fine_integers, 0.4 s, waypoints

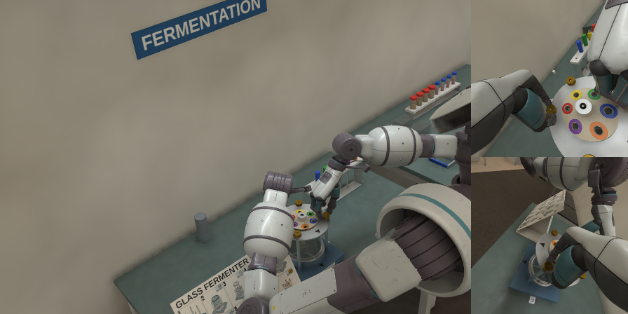R 562 -39 209, 0 0 -100, 12 99 0, 7, tips 19 39 152, 24 78 154, 9 54 88. L 675 83 210, 2 1 -100, -88 47 -1, 8, tips 22 -39 152, 23 -80 154, 9 -54 92. Base. Camera -386 929 1378, 70 -46 -55, -61 -78 -12
56160,-3890,20878,-1808,-31321,-66,660,1878,3912,15209,2420,7801,15378,874,5422,8825,67465,8262,21037,-16137,26736,27,814,2163,-3859,15216,2318,-8027,15414,897,-5398,9206,0,0,0

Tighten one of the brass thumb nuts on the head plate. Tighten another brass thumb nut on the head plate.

56037,-3971,20979,-12728,-28812,-161,0,2573,6869,14092,2831,4910,14201,876,5426,8160,67573,8124,21105,-5715,30866,-171,0,2692,-7900,13475,3158,-3905,13511,898,-5320,8501,-15,-37,-2
